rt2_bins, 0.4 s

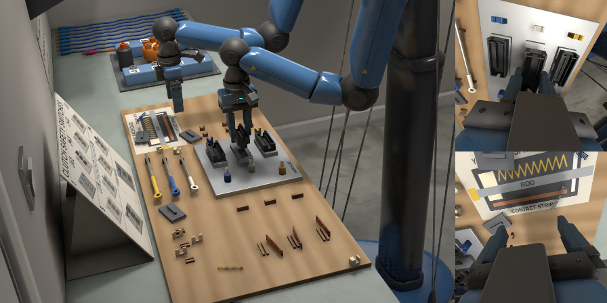R 528 -239 94, 0 0 -100, 0 -100 0, 94. L 404 31 99, 1 0 -100, -100 1 -1, 33. Base. Camera 754 1454 890, -19 -84 -50, -96 26 -8

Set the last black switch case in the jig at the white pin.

0 128 128 128 128 128 128 0 128 128 114 129 130 128 176 128 128 128
